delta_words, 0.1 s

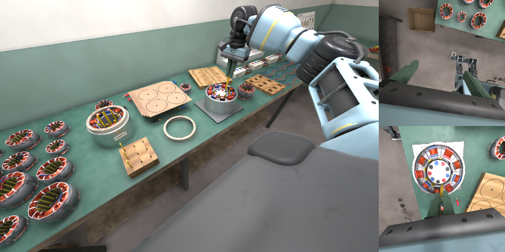R 195 288 597, -1 100 0, -71 0 70, 8. L -438 31 -211, 0 100 0, 81 0 59, 110. Base. Head -36 48. Camera 465, 0 74 67, 100 0 0

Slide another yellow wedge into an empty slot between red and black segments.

R down 5 close 1 L right 0 B500500500
